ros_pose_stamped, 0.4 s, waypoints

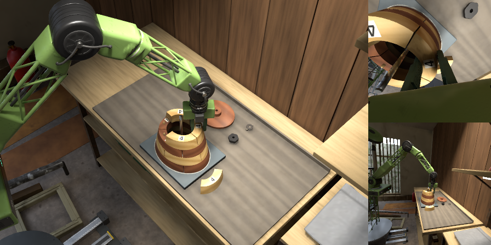R 896 -123 167, 0 0 -100, 92 -40 0, 34. Base. Camera 430 -975 1372, 28 58 -77, 89 -45 -2
pose: {position: {x: 0.8960, y: -0.1230, z: 0.1672}, orientation: {x: 0.837, y: 0.548, z: 0.001, w: 0.001}}
gripper: {position: 0.0340}
base: {forward: 0.0000, left: 0.0000, turn_left: 0.000}

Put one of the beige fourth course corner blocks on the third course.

pose: {position: {x: 0.8958, y: -0.1230, z: 0.1672}, orientation: {x: 0.839, y: 0.544, z: 0.000, w: 0.001}}
gripper: {position: 0.0582}
base: {forward: 0.0002, left: 0.0001, turn_left: 0.000}
